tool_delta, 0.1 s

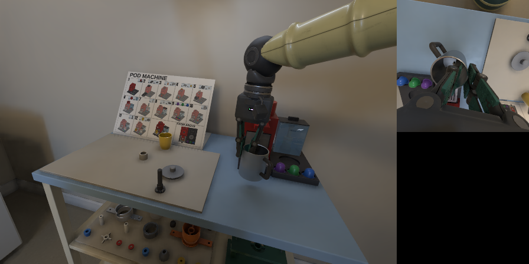R 144 218 431, -1 100 1, -91 -1 41, 15. Camera 341, 2 38 93, 100 -7 0

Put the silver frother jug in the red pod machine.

R468459491501500476492
